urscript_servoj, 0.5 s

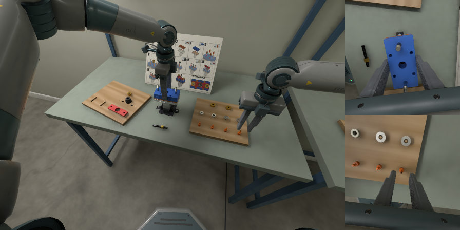R joints 101 58 -105 126 -89 82 -99, 484 -290 925, -1 0 -100, -24 -97 0, 30. L joints 112 14 -120 87 -66 68 -41, 647 46 966, 0 0 -100, 97 -23 0, 58. Torso joints 679. Base. Head 2 49. Camera 133 1 1401, 65 2 -76, 3 -100 0
servoj([1.7567, 1.0053, -1.8339, 2.1966, -1.5492, 1.4264, -1.7241]) # right
rq_move(195) # right
servoj([1.9543, 0.2443, -2.0961, 1.5122, -1.1456, 1.1922, -0.7177]) # left
rq_move(140) # left
set_torso([0.679])
set_base([0.000, 0.000, 0.0000])
set_head([0.0328, 0.8554])

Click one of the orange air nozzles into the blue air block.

servoj([1.7575, 1.0055, -1.8334, 2.1974, -1.5487, 1.4269, -1.7236]) # right
servoj([1.9539, 0.2456, -2.0974, 1.5171, -1.1480, 1.1900, -0.7145]) # left
rq_move(104) # left
